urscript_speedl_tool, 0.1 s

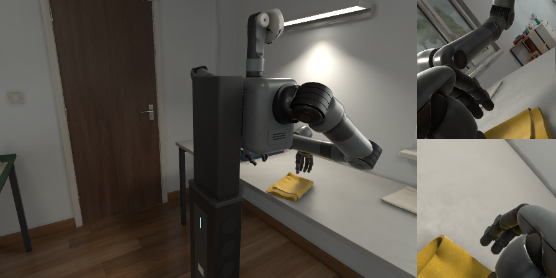R 484 484 1190, -11 99 -11, 66 15 74, 53, tips 17 12 123, 27 82 125, 6 82 125, -16 82 121. L 255 417 1149, 48 83 -30, -70 56 44, 40, tips 16 -18 124, 26 -75 125, 6 -75 125, -15 -75 121. Base. Camera 561, 0 26 97, 100 0 0

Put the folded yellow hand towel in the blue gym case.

speedl(in_tool([0.000, 0.004, 0.026, 0.00, 0.00, 0.00]), a=5) # right
rq_move(103) # right
set_thumb([0.000, 0.000, 0.000]) # right
set_index([0.000, 0.000, 0.000]) # right
set_middle([0.000, 0.000, 0.000]) # right
set_ring([0.000, 0.000, 0.000]) # right
speedl(in_tool([0.000, 0.000, 0.000, 0.00, 0.00, 0.00]), a=5) # left
rq_move(147) # left
set_thumb([0.000, 0.000, 0.000]) # left
set_index([0.000, 0.000, 0.000]) # left
set_middle([0.000, 0.000, 0.000]) # left
set_ring([0.000, 0.000, 0.000]) # left
set_base([0.000, 0.000, 0.00])
